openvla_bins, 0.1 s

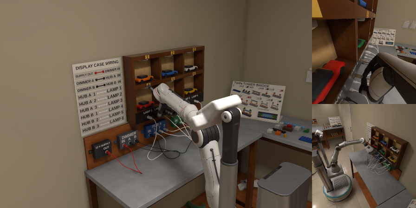R 43 79 1730, -30 72 62, 74 -23 63, 0, tips 24 56 154, 26 77 156, 9 63 91, -14 60 81, -31 59 74. Base. Camera 835, -4 -95 -31

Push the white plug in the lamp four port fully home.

128 128 128 128 128 128 6 128 126 129 128 130 129 128 127 130 128 126 130 128 127 129 128 128 128
